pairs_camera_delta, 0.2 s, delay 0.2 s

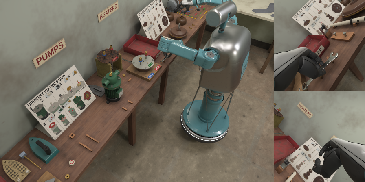R 374 -689 1995, -39 50 78, -85 -52 -10, 5, tips 18 32 106, 18 62 108, 6 43 74. L 270 -309 2033, -4 64 77, 68 58 -45, 8, tips 16 -35 124, 24 -59 125, 5 -57 125. Base. Camera 1347, 0 -67 -74

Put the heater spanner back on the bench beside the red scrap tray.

R: grip=-1 thumb thumb_x=+0 thumb_y=+0 thumb_z=+0 index index_x=+0 index_y=-1 index_z=+0 middle middle_x=+0 middle_y=+0 middle_z=-1 | L: position x=-11 y=+5 z=+22 rotation rx=+0.0 ry=-3.8 rz=-4.1 grip=-8 thumb thumb_x=+4 thumb_y=-22 thumb_z=-8 index index_x=-2 index_y=+11 index_z=-4 middle middle_x=+0 middle_y=+10 middle_z=-5 | base forward=+0 left=+0 turn_left=+0.0
